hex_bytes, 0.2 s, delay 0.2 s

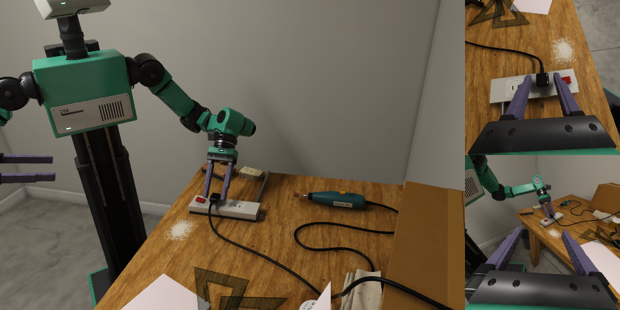R -447 359 679, 83 31 46, 48 3 -88, 80. L -84 544 808, -23 73 -64, -94 0 34, 44. Camera 602, -3 46 89, 100 6 0

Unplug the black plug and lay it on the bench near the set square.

8008008008008008000007F98037FA7F68107FDD00
